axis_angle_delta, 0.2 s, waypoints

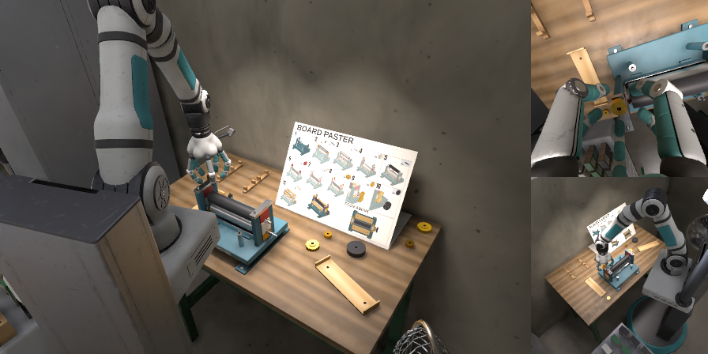R 485 102 187, 0 0 -100, -100 -3 0, 59, tips 0 -37 147, 35 -11 146, 23 31 147, -22 30 147, -35 -11 146. Base. Camera -377 -472 841, 76 34 -56, 35 -93 -9

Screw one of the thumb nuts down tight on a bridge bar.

position: 0.0 0.0 0.0; rotation: -0.11 0.67 -0.73 0.1; gripper: 5.7; thumb: 0.0 0.1 0.0; index: 0.0 0.0 0.0; middle: -0.2 -0.1 0.0; ring: 0.0 -0.1 0.0; little: 0.0 0.0 0.0
base: 0.0 0.0 0.0
